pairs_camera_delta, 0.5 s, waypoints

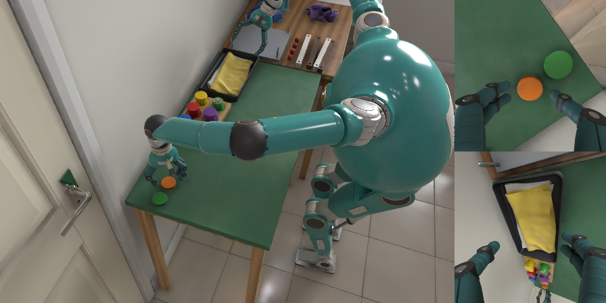R 79 -439 1525, -49 68 54, 82 58 1, 100, tips 0 -59 146, 12 58 147, -12 57 147. L -192 87 1203, 0 65 76, -90 32 -28, 62, tips 0 40 145, 12 -39 147, -12 -39 146. Base. Camera 1009, 1 -65 -76

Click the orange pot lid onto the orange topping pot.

R: position x=+0 y=+0 z=+0 grip=+1 thumb thumb_x=+0 thumb_y=+0 thumb_z=+0 index index_x=+0 index_y=+0 index_z=+0 middle middle_x=+0 middle_y=+0 middle_z=+0 | L: position x=+0 y=+11 z=+15 grip=+1 thumb thumb_x=+0 thumb_y=+1 thumb_z=+0 index index_x=+0 index_y=+0 index_z=+0 middle middle_x=+0 middle_y=+0 middle_z=+0 | base forward=+0 left=+0 turn_left=+0.0
